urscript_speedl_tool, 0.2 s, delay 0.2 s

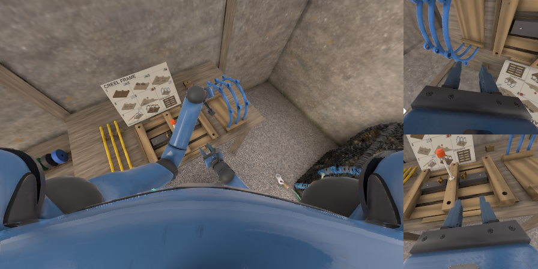R 16 760 300, -45 42 79, 87 0 50, 40. L 25 575 523, 20 73 65, -90 40 -17, 42. Base. Head 0 63. Camera 874, 0 89 45, 100 0 0

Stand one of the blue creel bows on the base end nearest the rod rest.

speedl(in_tool([0.000, 0.000, 0.000, 0.00, 0.00, 0.00]), a=5) # right
rq_move(146) # right
speedl(in_tool([-0.053, -0.096, 0.032, -0.40, 0.14, 1.97]), a=5) # left
rq_move(142) # left
set_base([0.000, 0.000, 0.00])
set_head([0.00, 0.00])
